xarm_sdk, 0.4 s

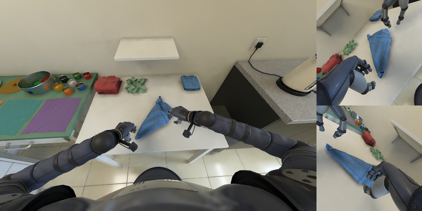R 432 -116 90, 17 15 -97, 72 66 23, 23, tips 15 29 124, 21 66 125, 4 67 125, -12 68 121, -28 70 110. L 354 128 86, 2 -1 -100, -94 33 -2, 31, tips 15 -24 124, 21 -70 125, 4 -70 125, -13 -70 122, -28 -72 109. Base. Camera 124 -5 652, 60 -4 -80, -7 -100 0
right.set_servo_cartesian([431.9, -115.5, 90.1, 166.9, 0.5, 132.2])
right.set_gripper_position(201)
right.move_thumb(15.2, 28.9, 123.8)
right.move_index(20.8, 65.9, 125.3)
right.move_middle(4.1, 67.3, 125.0)
right.move_ring(-12.2, 67.9, 121.4)
right.move_little(-28.0, 70.4, 109.6)
left.set_servo_cartesian([353.7, 128.0, 86.3, -178.7, -0.3, -109.3])
left.set_gripper_position(272)
left.move_thumb(14.8, -24.3, 123.9)
left.move_index(21.1, -69.9, 125.3)
left.move_middle(3.7, -70.0, 124.9)
left.move_ring(-12.6, -70.2, 121.8)
left.move_little(-27.9, -72.3, 108.9)
base.move(0.0, 0.0, 0.0)

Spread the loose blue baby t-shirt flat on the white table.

right.set_servo_cartesian([443.3, -93.0, 62.1, 159.3, 0.2, 120.9])
right.set_gripper_position(228)
right.move_thumb(15.2, 26.6, 124.5)
right.move_index(20.8, 67.5, 124.9)
right.move_middle(4.1, 67.4, 126.0)
right.move_ring(-12.0, 68.1, 121.4)
right.move_little(-27.9, 70.3, 109.6)
left.set_servo_cartesian([353.7, 116.1, 60.5, -179.8, -0.1, -105.6])
left.set_gripper_position(269)
left.move_thumb(14.7, -24.2, 123.9)
left.move_index(21.0, -69.4, 125.3)
left.move_middle(4.6, -70.5, 125.0)
left.move_little(-27.9, -72.2, 108.9)
